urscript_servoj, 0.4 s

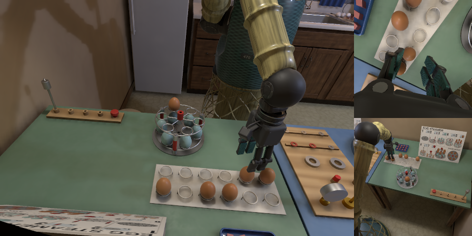R joints 133 -9 30 88 -22 -49 95, 758 121 101, -1 -1 -100, -79 -61 1, 53. Torso joints 533. Base. Camera 1211 59 541, -73 -28 -62, -41 91 6
servoj([2.3150, -0.1501, 0.5317, 1.5328, -0.3882, -0.8604, 1.6555])
rq_move(134)
set_torso([0.533])
set_base([0.000, 0.000, 0.0000])

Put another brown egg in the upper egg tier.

servoj([2.2987, -0.1627, 0.5303, 1.5016, -0.3857, -0.8629, 1.6537])
set_base([0.000, 0.000, 0.0001])
